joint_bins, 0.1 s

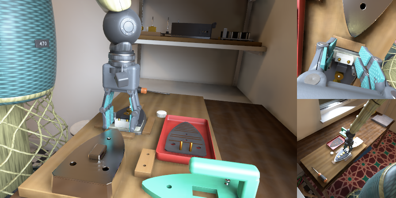R joints 142 5 14 126 -38 -21 125, 581 -145 56, 1 -1 -100, -99 -16 0, 55. Torso joints 548. Camera 798 -593 280, -29 90 -31, 94 32 5

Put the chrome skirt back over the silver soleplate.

131 133 127 128 127 123 125 126 127
